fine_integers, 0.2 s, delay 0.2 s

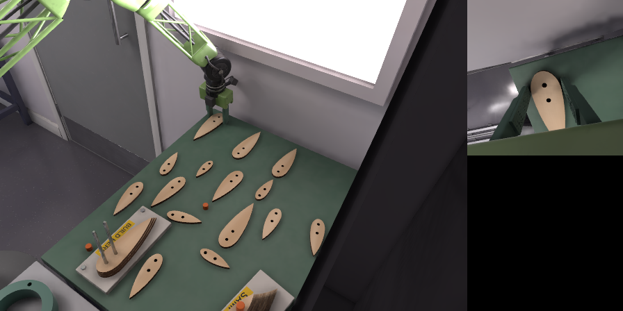R 933 317 6, 8 8 -99, 72 -70 0, 57. Camera 763 -699 827, 16 70 -70, 98 -19 4
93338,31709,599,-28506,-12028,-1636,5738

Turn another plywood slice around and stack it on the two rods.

92778,30852,1353,-28702,-11599,-1650,4946
